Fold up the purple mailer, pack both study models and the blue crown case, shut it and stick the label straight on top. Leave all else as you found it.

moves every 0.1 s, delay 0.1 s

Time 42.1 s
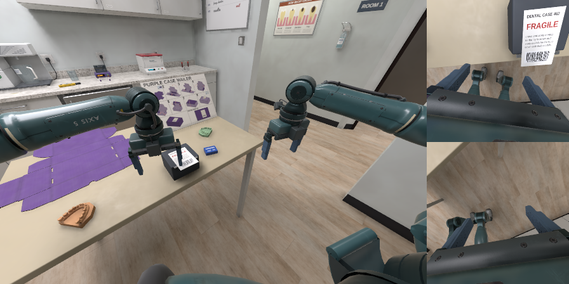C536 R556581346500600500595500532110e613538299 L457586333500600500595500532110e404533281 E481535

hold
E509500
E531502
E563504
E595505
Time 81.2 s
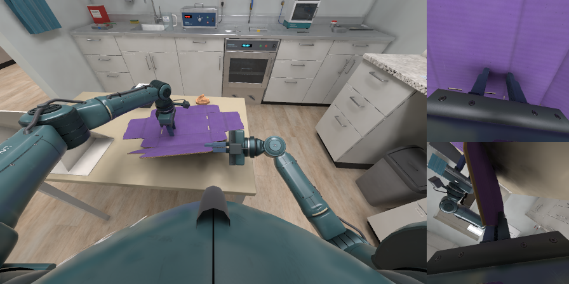C549 R493595330403518513504573432003e579609259 L450623373499600502501502400037e416554308 E500549

R498492524488504500500
R498492525488504500500
R499492525488504501500
R499492524488503501500
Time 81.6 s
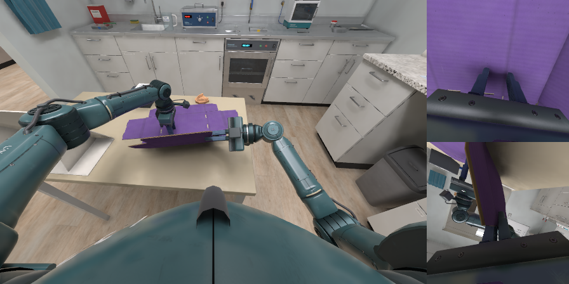C549 R492591339403521510504557418005e577605270 L450623373499600502501502400037e416554308 E500549

R499491523489503501500
R499493518493503501500
R499498509498503501500
R500500505
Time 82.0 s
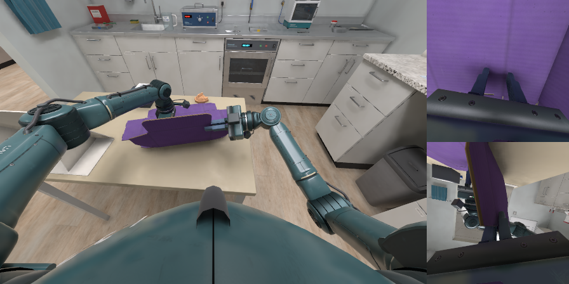C549 R492587347403524506504542409006e575600279 L450623373499600501501501400037e416554307 E500549

hold
R500500503
R500496496507503502500
R501490487514503502500
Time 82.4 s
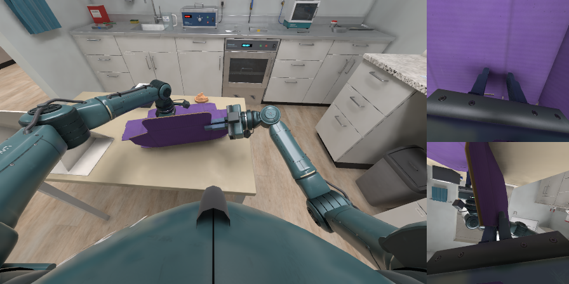C549 R492587347403524507504542409006e574600279 L450623373499600501501501400037e416554307 E500549

R501488479518503502500
R502487475518502502500
R503486469517502502500
R503485462517502502500
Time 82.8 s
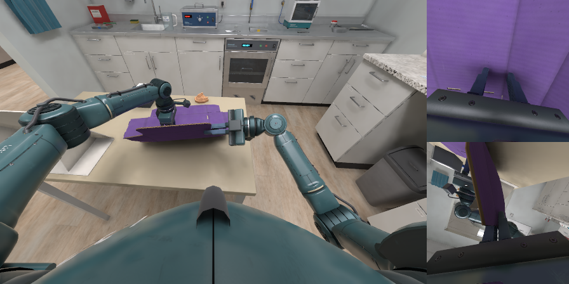C549 R492584336403522513503561421004e578604271 L451622373500600500500500400039e416553308 E500549

R503487458516501503500
R503490456515499504527
R504491466511499505500
hold
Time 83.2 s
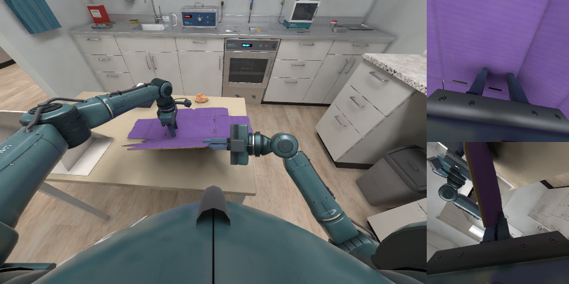C549 R492581319403518518502576436008e583608257 L451622372501600499501499400038e417553308 E500549

R502500496 L499503502502500501500
hold
hold
hold
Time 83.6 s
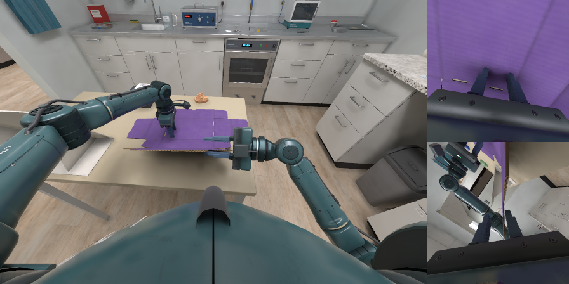C549 R493580317403515518500578437031e585608253 L450624372499600500501500400038e416554307 E500549

hold
hold
hold
R499501501
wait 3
